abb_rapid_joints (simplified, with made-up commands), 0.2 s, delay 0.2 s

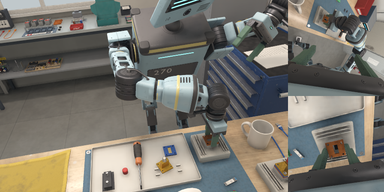R joints 124 5 -98 77 -81 84 -17, 519 30 68, -1 0 -100, -100 4 1, 47. L joints 163 63 -100 114 -40 68 -112, 403 173 364, 16 -69 -71, 17 -69 70, 110. Torso joints 412. Base. Camera 1041 -293 740, -78 11 -61, 20 98 -7
T_ROB_R: MoveAbsJ [123.5,5.0,-98.0,77.2,-80.7,84.5,-16.6], v10, fine, tool0;
T_ROB_R: g_MoveTo 47.4;
T_ROB_L: MoveAbsJ [163.5,62.5,-100.3,113.5,-39.9,68.3,-111.8], v10, fine, tool0;
T_ROB_L: g_MoveTo 110.0;
Set_torso [411.9];
Set_base [0.0,0.0,0.0];

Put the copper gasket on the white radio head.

T_ROB_R: MoveAbsJ [123.4,5.1,-98.2,77.4,-81.0,84.2,-16.4], v10, fine, tool0;
T_ROB_R: g_MoveTo 58.4;
T_ROB_L: MoveAbsJ [163.4,62.5,-100.3,113.5,-39.9,68.3,-111.9], v10, fine, tool0;
